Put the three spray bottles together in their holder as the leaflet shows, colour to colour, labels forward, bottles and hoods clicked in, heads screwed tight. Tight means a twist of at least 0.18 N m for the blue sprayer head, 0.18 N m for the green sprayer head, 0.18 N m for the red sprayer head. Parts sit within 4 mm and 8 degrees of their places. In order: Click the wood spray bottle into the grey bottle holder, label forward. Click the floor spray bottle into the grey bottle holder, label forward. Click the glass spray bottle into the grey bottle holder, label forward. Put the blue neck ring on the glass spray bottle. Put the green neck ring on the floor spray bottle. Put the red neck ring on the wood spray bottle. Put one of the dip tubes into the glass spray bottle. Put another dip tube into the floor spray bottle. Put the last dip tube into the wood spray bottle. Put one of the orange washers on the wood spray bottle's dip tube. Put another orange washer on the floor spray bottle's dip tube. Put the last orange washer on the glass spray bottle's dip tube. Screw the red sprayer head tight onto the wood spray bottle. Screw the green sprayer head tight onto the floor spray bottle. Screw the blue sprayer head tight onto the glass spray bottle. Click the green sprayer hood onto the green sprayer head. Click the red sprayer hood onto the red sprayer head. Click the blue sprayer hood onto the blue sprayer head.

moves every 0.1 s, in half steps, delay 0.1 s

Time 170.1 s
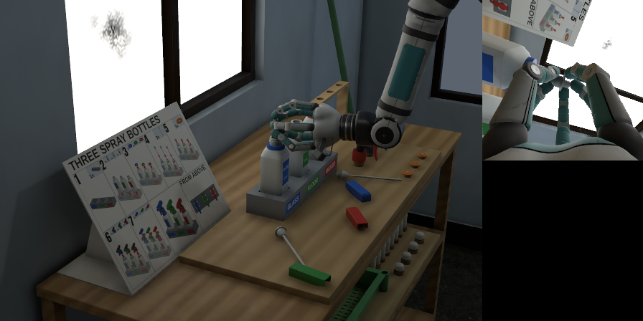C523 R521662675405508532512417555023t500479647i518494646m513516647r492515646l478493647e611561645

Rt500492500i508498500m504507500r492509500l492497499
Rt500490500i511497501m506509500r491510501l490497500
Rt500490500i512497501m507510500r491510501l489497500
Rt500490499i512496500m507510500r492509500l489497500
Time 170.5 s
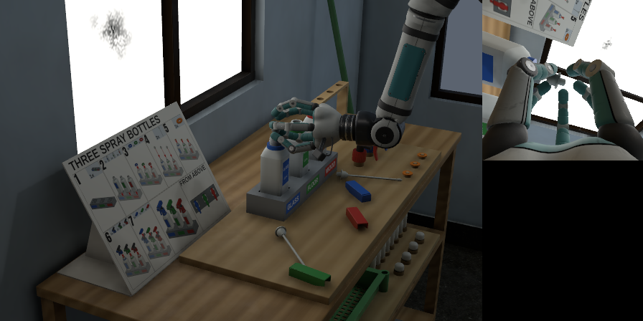C523 R521662675405508532512417555039t500472647i525491646m517522647r485522646l472491646e611561645

Rt500492499i510497500m505508500r494507500
Ri506498500m503504500l496499500
Rm501502500
R516496497
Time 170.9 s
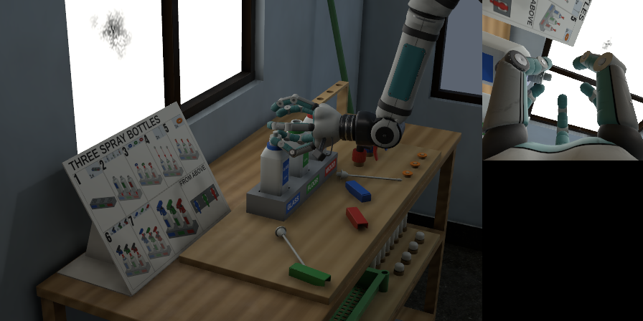C523 R521662675405508532512417555063t500461646i537488647m523532647r477531646l462488646e611561645

R536492490
R552484481499500496500
R556474474497498489500
R540486466494496477500t500503500i496501500m498497500r502497500l503501500
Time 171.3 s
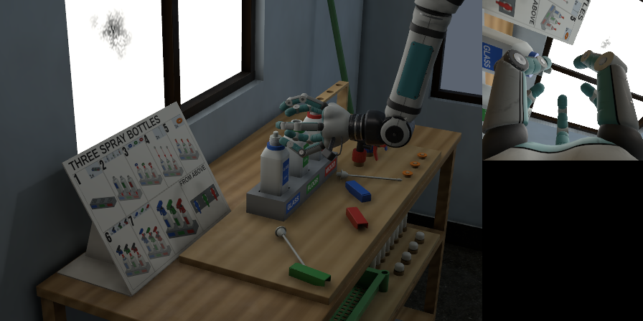C523 R527661673406509532510417555063t500460646i538488647m523532647r477532647l462488647e615557644

R514520460490492457500t500506500i495502500m497496500r503496500l507502500
R495544455486490443500t500506500i495502500m497496500l505501500
R490548453485490441500i495502500m497496500r503496500l505501500
R488550452487488440500t500504500i495502500m497496500r503496500l505501500
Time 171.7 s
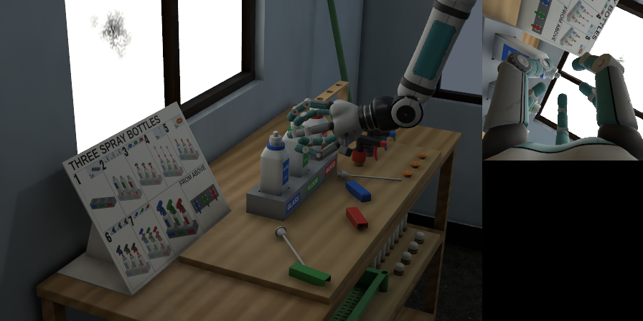C523 R531665664411538525484422561055t500465646i534489647m521529647r479529647l467489647e628548637

R487554454488486438500t500501500i498501499m499499499r501499499l501500499
R484556457488488438500t500504499i494502498m496495498r504495498l506502498
R481560459489488436500t500501500i499500500m499498500r501499500l502501500
R480562458491488434500t500501500i498501500m499498500r501499500l502501500
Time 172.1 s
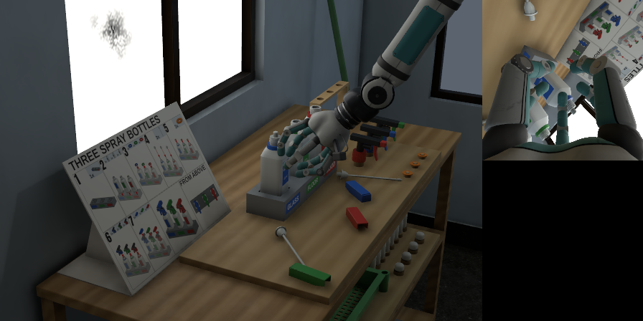C523 R528678653436576513447444564047t500469646i529491646m518525646r482525646l470490646e627548634

R479564460490488436500t500504499i494502498m497495498r503496498l505502498
R478568464492488437500t500499500i501500500m500501500r499501500l499500500
R478568468493490441500t500502499i497501499m498498499r502498499l503501499
R486562479496494459500t500499501i504499502m502503502r499502502l497499502
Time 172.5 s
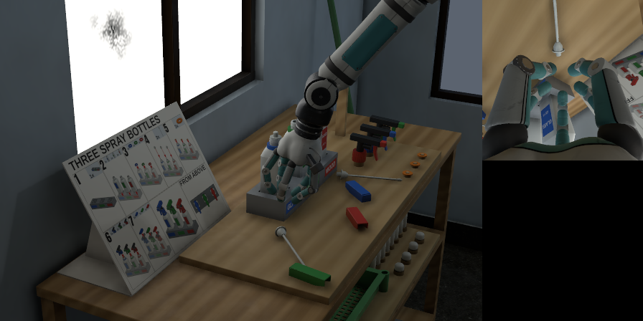C523 R524693644479598503422481560040t500471645i525492645m516522645r484522645l474492645e609560634

R495550488496496478500
R501524496499498491500t500499501i503499501
R502504501
hold
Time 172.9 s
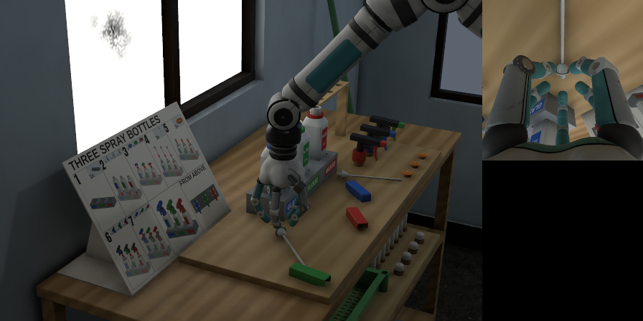C523 R522704641500600500418500558044t500470646i528491647m518524647r483524647l472491647e597573633

hold
R502514501500502500500
R504532501
R504536501
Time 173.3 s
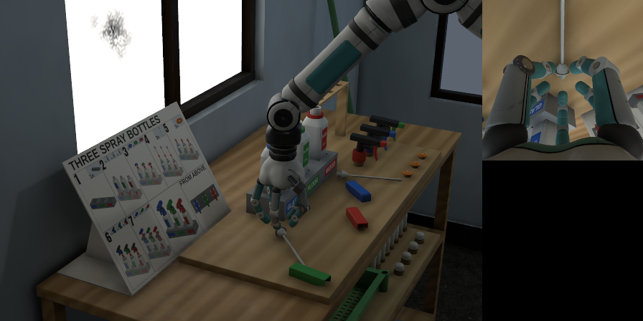C523 R522706641500600500419500558044t500470646i529491647m518525647r483524647l472491647e596574633

R502530501
R502516501
hold
hold
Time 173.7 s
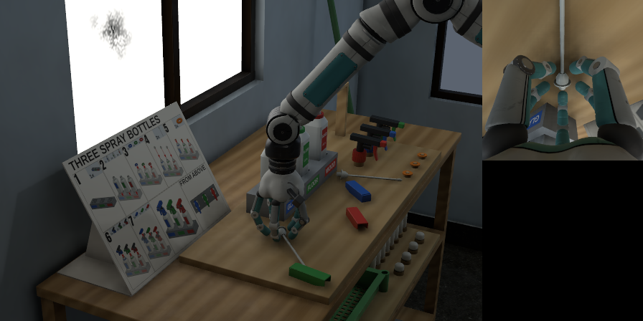C523 R522713641500600500419500558044t500470646i529491647m518525647r483524647l472491647e594578634

Rt500501500i498500500m499498500r501498500l502501500
Rt500505500i495501500m497495500r503495500l505502500
Rt500508500i492502500m495493500r505493500l508503500
Rt500510500i490503500m494491500r506491500l510503500
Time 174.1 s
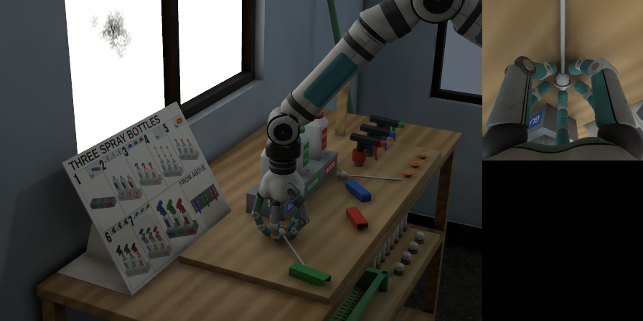C523 R522713641500600500419500558038t500473646i526491647m516522647r484522647l474492647e594577634

Rt500511500i489504500m493491500r507491500l511503500
Rt500503499i496502498m497496498r503496498l505501498
Rt500504497i492503495m495494495r505493495l507502496
Rt500508494i488504491m493490492r508489491l510503492
